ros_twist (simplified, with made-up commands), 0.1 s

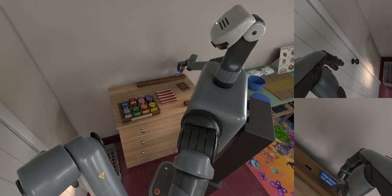R 335 -713 99, 5 -4 -100, 75 -66 6, 14, tips 17 31 123, 25 62 125, 6 62 124, -13 40 67. L 398 457 457, 0 0 -100, -100 0 0, 96, tips 17 13 122, 29 -106 123, 6 -107 125, -18 -107 121. Base. Camera 116 473 920, 30 -63 -72, -89 -45 2

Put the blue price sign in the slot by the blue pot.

right_twist: {linear: {x: 0.002, y: 0.003, z: -0.006}, angular: {x: 0.00, y: 0.00, z: 0.00}}
right_gripper: {position: 0.014}
right_thumb: {thumb_x: 0.000, thumb_y: 0.000, thumb_z: 0.000}
right_index: {index_x: 0.000, index_y: 0.000, index_z: 0.000}
right_middle: {middle_x: 0.000, middle_y: 0.000, middle_z: 0.000}
right_ring: {ring_x: 0.000, ring_y: 0.000, ring_z: 0.000}
left_twist: {linear: {x: 0.000, y: 0.000, z: 0.000}, angular: {x: 0.00, y: 0.00, z: 0.00}}
left_gripper: {position: 0.096}
left_thumb: {thumb_x: 0.000, thumb_y: 0.000, thumb_z: 0.000}
left_index: {index_x: 0.000, index_y: 0.000, index_z: 0.000}
left_middle: {middle_x: 0.000, middle_y: 0.000, middle_z: 0.000}
left_ring: {ring_x: 0.000, ring_y: 0.000, ring_z: 0.000}
cmd_vel: {linear: {x: 0.000, y: 0.000}, angular: {z: 0.00}}
